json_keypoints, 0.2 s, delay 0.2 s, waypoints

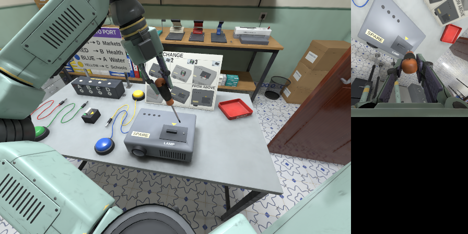R 578 -166 312, -13 -30 -95, 4 -96 29, 31. Base. Head -27 45. Camera 228 -37 541, 63 -32 -71, -45 -89 0
{"arm": {"points": [593.7, -130.1, 425.6, 577.2, -141.0, 304.5, 579.0, -190.2, 319.6]}, "base": [0.0, 0.0, 0.000], "head": [-0.470, 0.784]}

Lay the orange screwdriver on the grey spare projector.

{"arm": {"points": [645.8, -69.3, 394.0, 626.5, -121.0, 286.9, 615.2, -135.3, 298.0]}, "base": [-0.7, 0.3, 0.000], "head": [-0.454, 0.780]}
